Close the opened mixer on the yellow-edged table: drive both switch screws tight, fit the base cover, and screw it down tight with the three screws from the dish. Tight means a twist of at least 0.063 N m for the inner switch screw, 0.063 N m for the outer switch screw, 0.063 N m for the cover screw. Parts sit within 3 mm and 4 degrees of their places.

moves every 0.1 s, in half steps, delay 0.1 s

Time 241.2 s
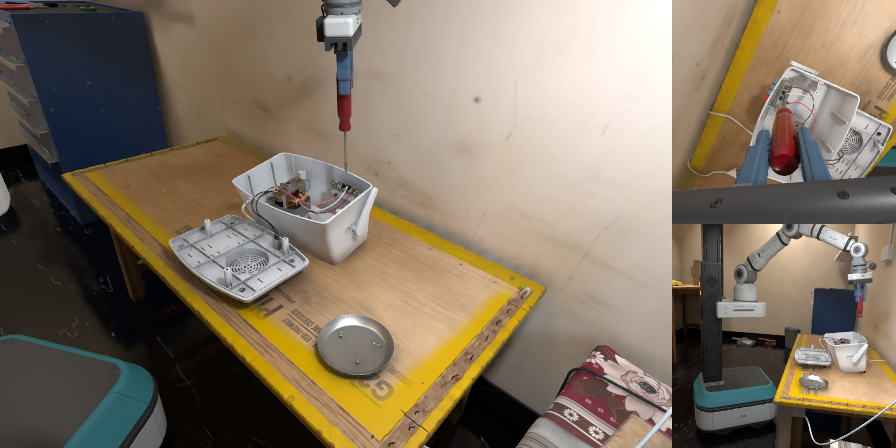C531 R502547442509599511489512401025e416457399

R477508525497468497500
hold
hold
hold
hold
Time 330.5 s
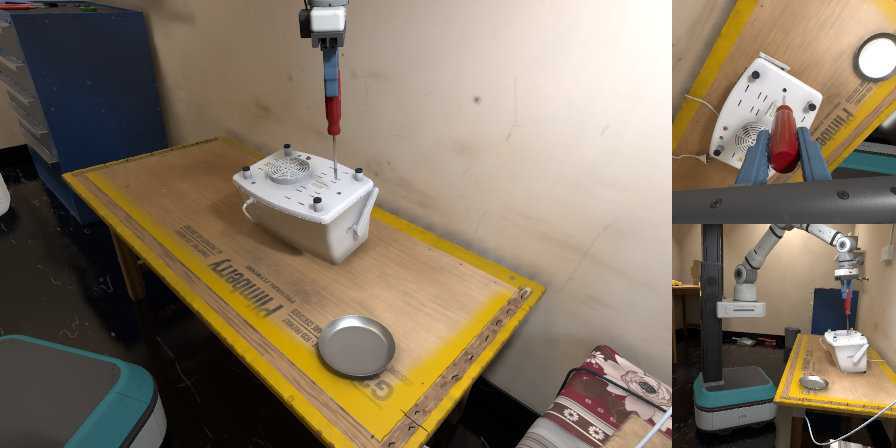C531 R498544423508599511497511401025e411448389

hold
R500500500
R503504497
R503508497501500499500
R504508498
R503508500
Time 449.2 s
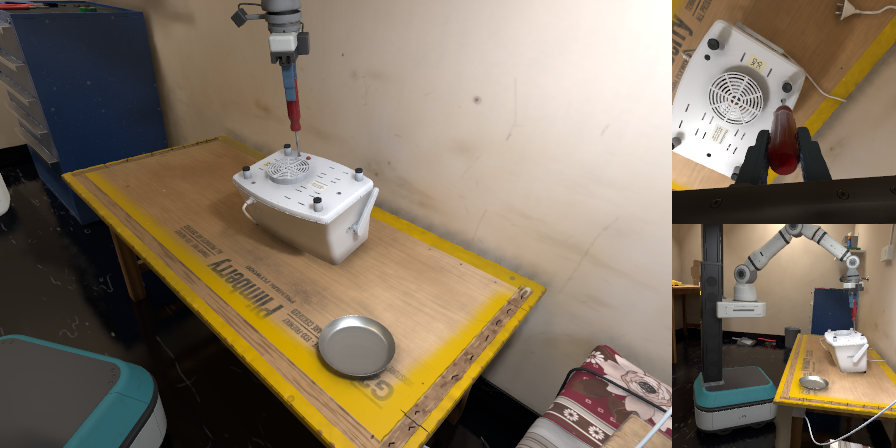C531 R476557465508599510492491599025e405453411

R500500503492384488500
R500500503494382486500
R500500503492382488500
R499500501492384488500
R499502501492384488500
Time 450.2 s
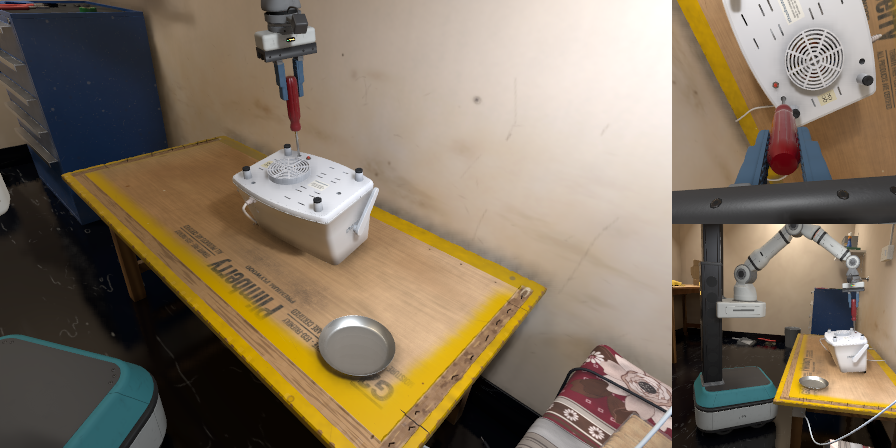C531 R476557465508599510421513439025e405453411

R500502500491384489500
R501502501490384488500
R500502500492388488500
R500502500495412490500
R501502501497444494500
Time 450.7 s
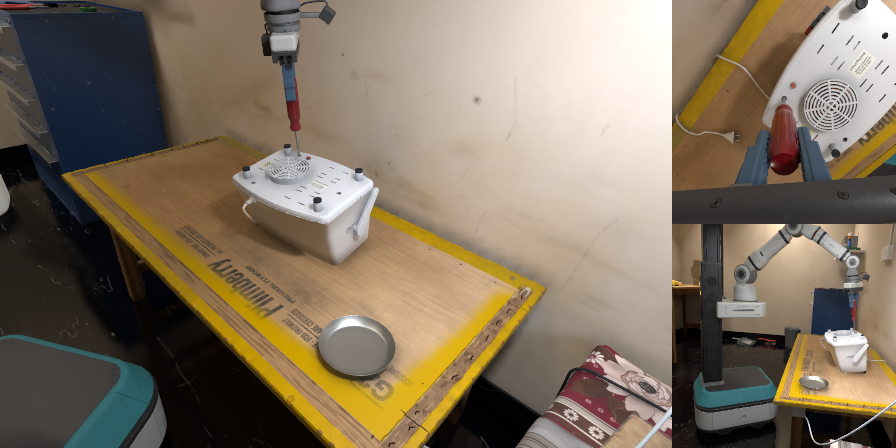C531 R475557465508599510513509401025e405452411

R503506503498472496500
R503510503
R501512501
hold
hold
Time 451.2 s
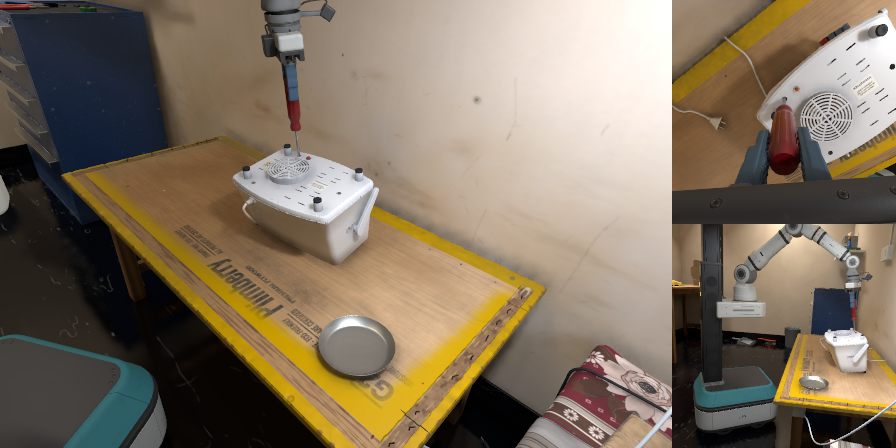C531 R476557465509599510531507405025e405453411

R500510503506548505500
R502510504510598510500
R500510503513618512500
R500510503513620512500
R500510503515622514500
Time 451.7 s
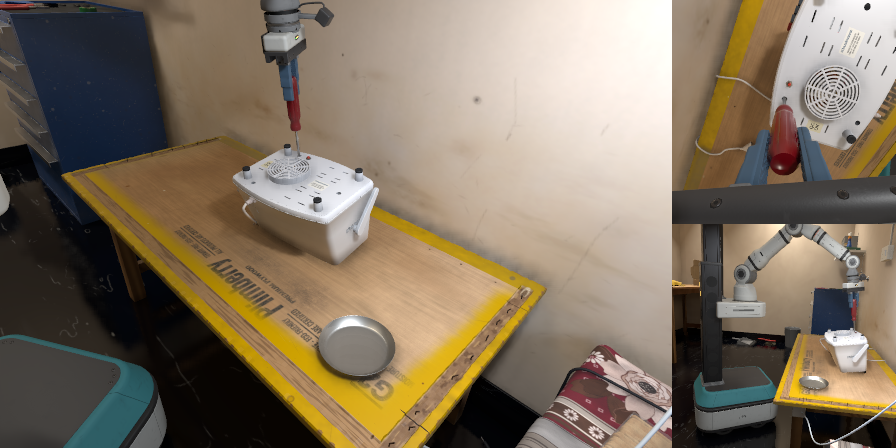C531 R476557465509599510466513407025e405453412

R502510504513622515500
R502510504513622515500
R500510503513622515500
R499510501515622514500
R500510500512622514500
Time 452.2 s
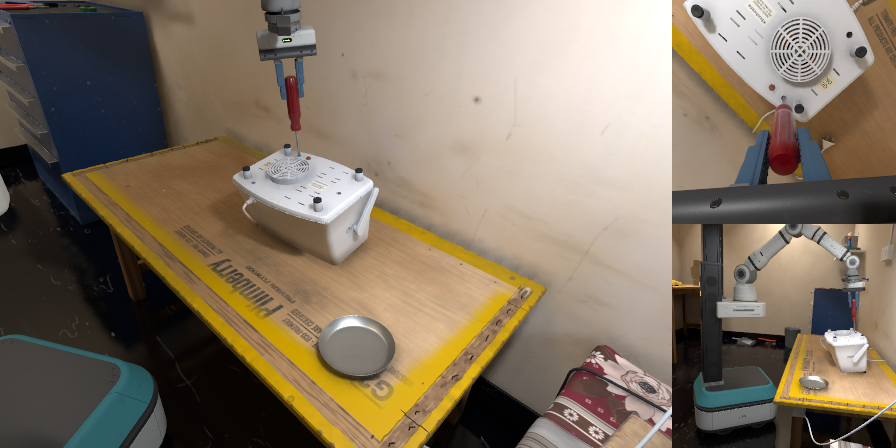C531 R476557466509599511401510489026e405453412

R501510501513622515500
R500510503513622515500
R499510501513622515500
R499510501513622515500
R499510501515622516500
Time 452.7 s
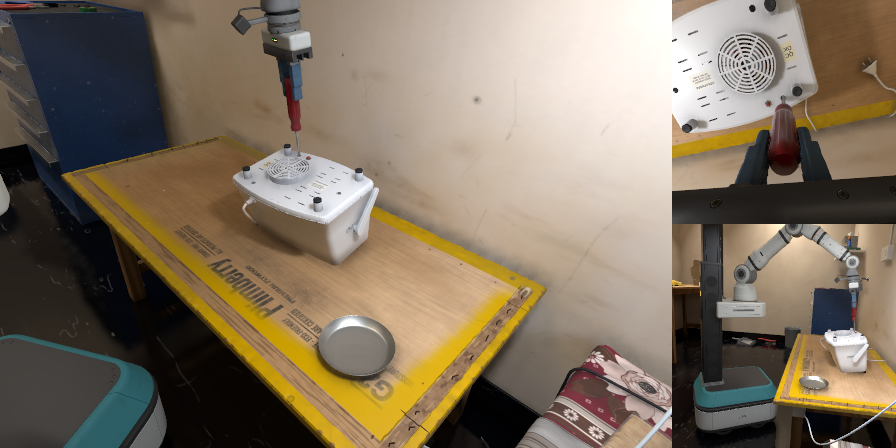C531 R476557466510599510446497584025e405452412

R500510503515622516500
R500510503515622516500
R499510501516622515500
R497510503516622515500
R499510504515620514500
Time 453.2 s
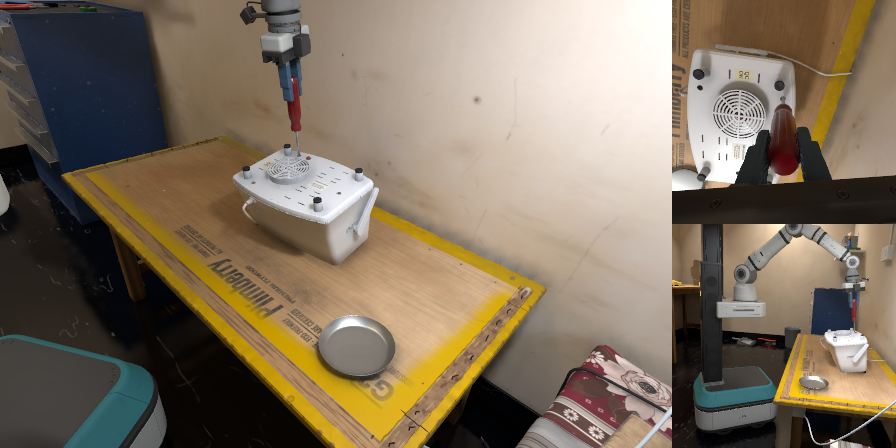C531 R476557465510599510551487585026e405453412

R500510503515620514500
R500510503515622514500
R500510500515624514500
R499510501513622512500
R499510501513622512500
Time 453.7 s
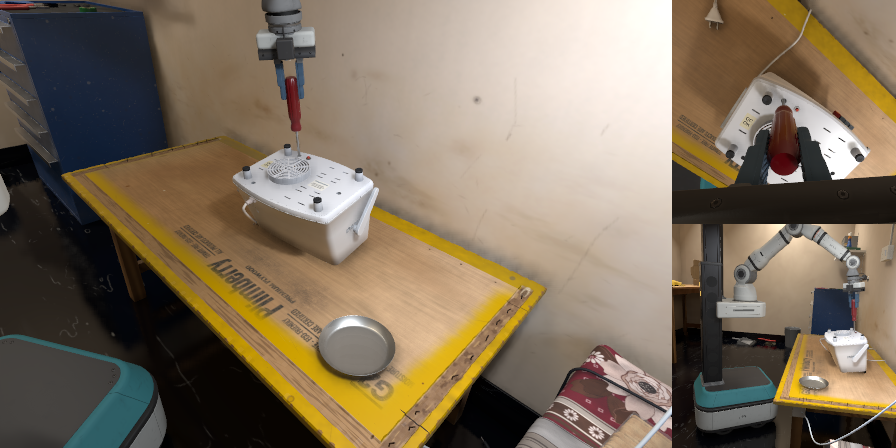C531 R476558465509599510599492492025e405453412

R499510501513614512500
R499506501509574508500
R499502501503522503500
R500500500497460497500
R500500500493412493500
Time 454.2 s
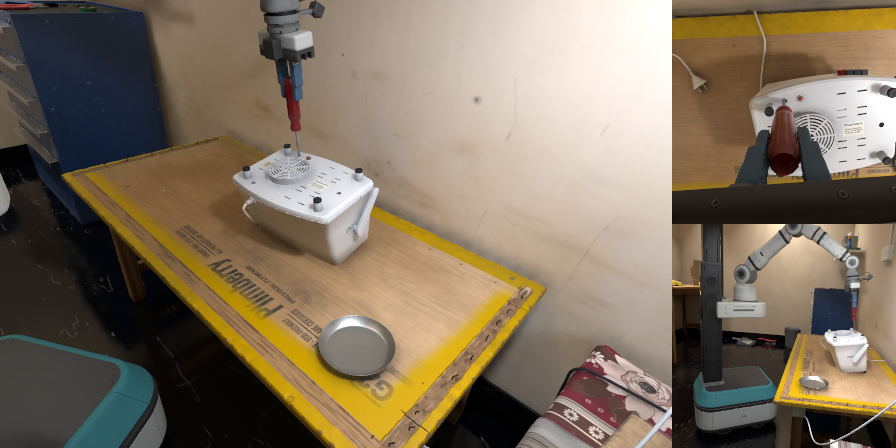C531 R476558465510599510578499438025e404452411

R500500500491390489500
R501500501490384488500
R501500501490384488500
R501500501490384488500
R501500501491384486500
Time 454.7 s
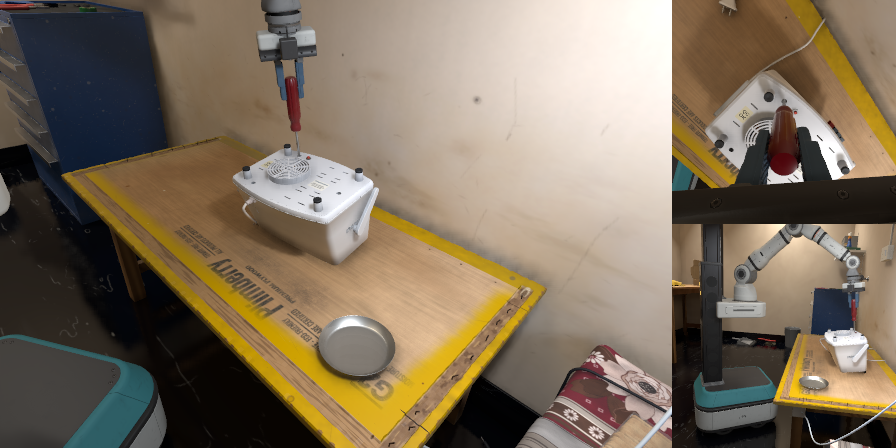C531 R476558465509599510593488534025e405453411

R501500501491384486500
R501500501491384486500
R503500503491384486500
R502500504491384486500
R502500504494384486500
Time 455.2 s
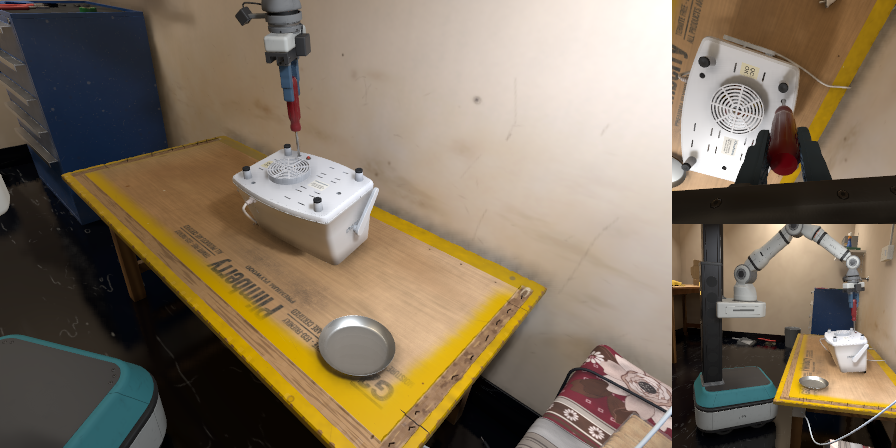C531 R476557465508599510514489598025e405453412

R500500503494384486500
R500500503494384486500
R500500503494382486500
R500502503492382488500
R500502503492384488500
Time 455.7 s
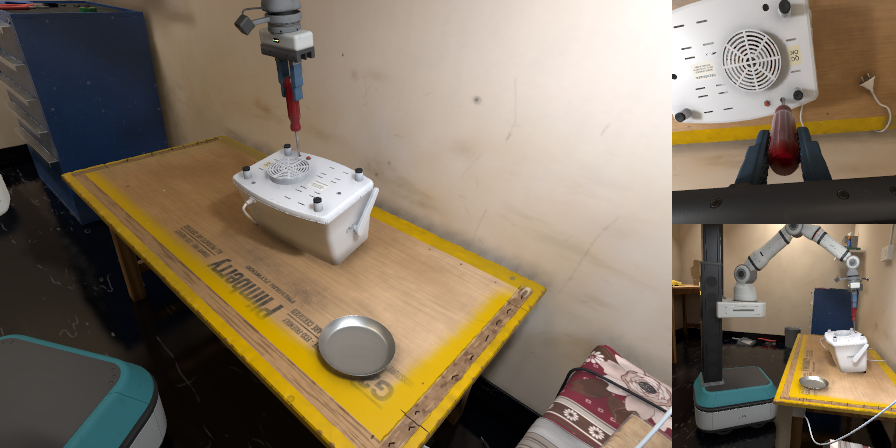C531 R476557465508599510419501559025e405453412

R499502501492384488500
R499502501492384488500
R499502501492384488500
R499502501491384489500
R500502500490384488500
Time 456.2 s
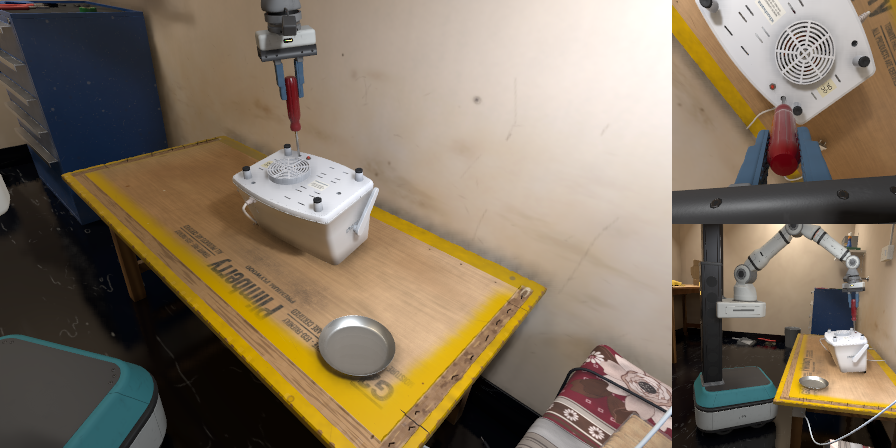C531 R476557465508599511410512458025e405453411

R500502500491384486500
R500502500491384486500
R501502501491384486500
R501502501492388488500
R503502500495412490500
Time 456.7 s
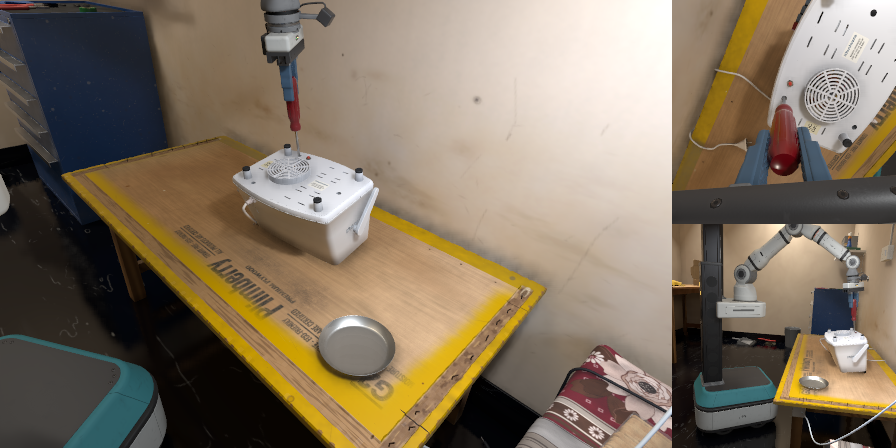C531 R475557465508599510495510401025e405453411

R501502501498442493500
R503506503498472496500
R502510504
R503512503
hold
hold
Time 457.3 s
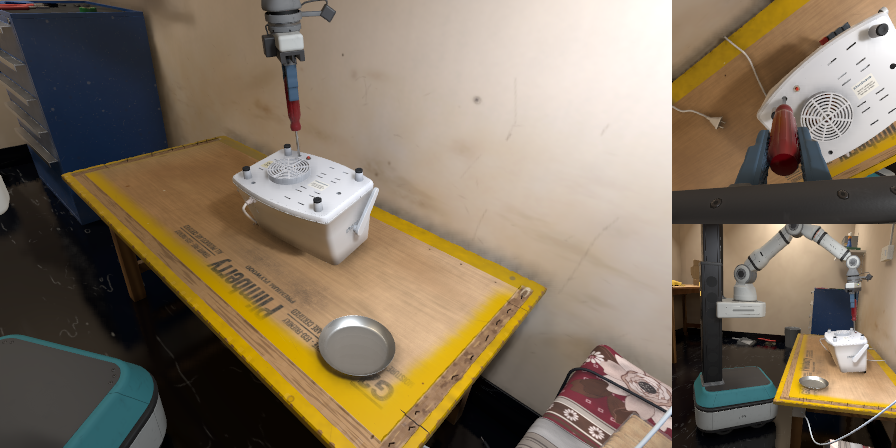C531 R476557465508599510531507405025e405453412

hold
R500512503503508500500
R500512503507548504500
R500512503510594510500
R500512503513616512500
R500512503513622512500
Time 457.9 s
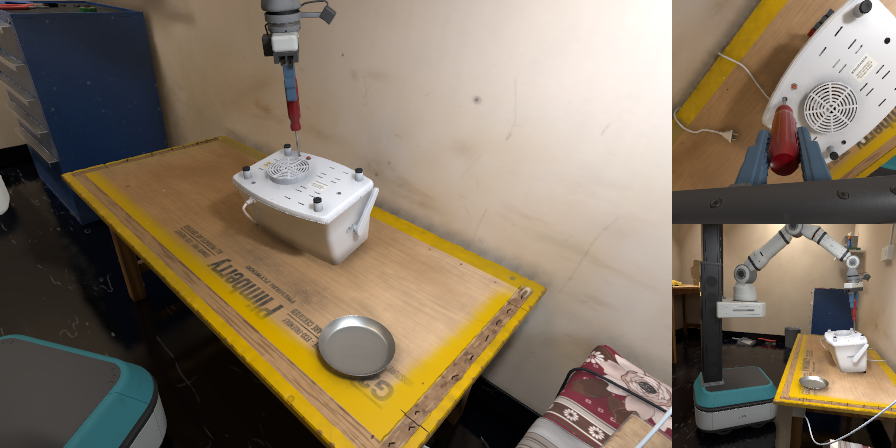C531 R476557465508599510498510401025e405453412

R500512503513622512500
R500512503515622514500
R500512503515622514500
R502512504513622515500
R502512504513622515500
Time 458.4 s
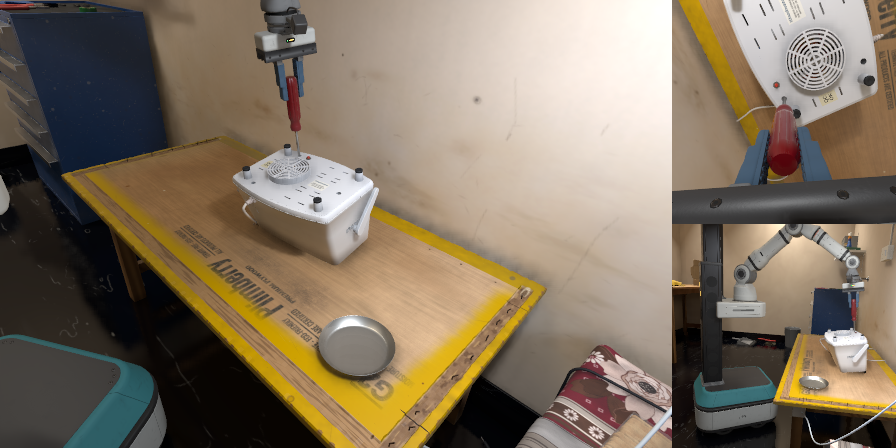C531 R476557465509599511410513458025e405453411

R500512503513622515500
R499512501512622514500
R499512501513622515500
R499512501513620515500
R499512501513620515500
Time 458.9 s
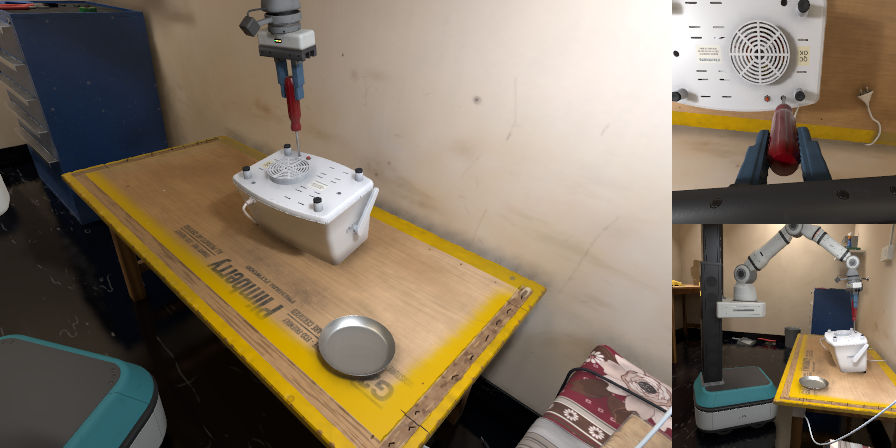C531 R476557466510599511422501562025e405453412

R500512503513622515500
R499512501515622516500
R499512501516622515500
R497512503515616514500
R499512504513590512500
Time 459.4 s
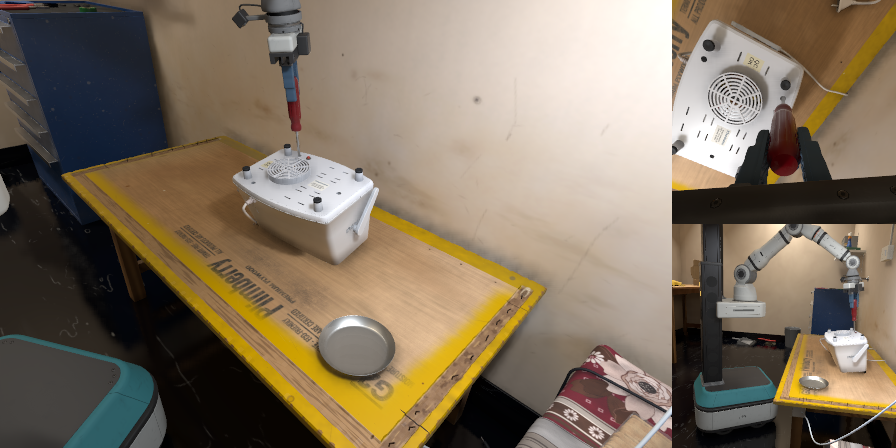C531 R476558465510599510520488597025e405453412

R500512503510560510500
R500512503509546505500
R500512503507542504500
R500512503507542504500
R502512504507542504500
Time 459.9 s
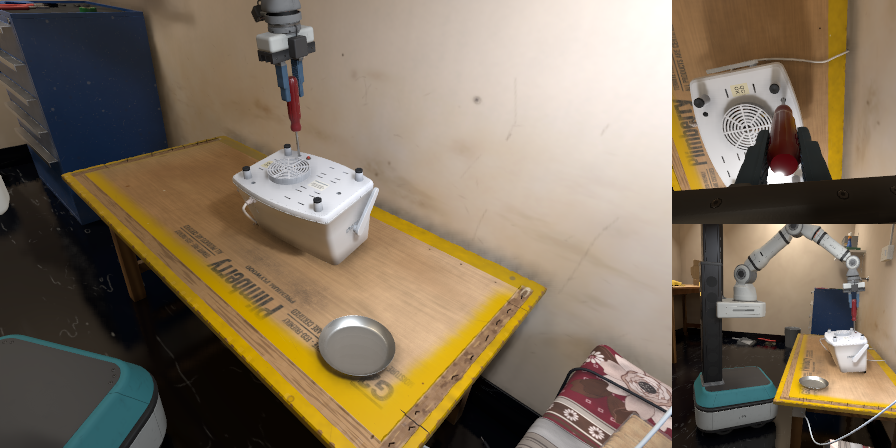C531 R476558465509599510570487570025e405453412

R502512504507542504500
R502512504507540504500
R500512503507542504500
R500512503507542504500
R500512503507542504500
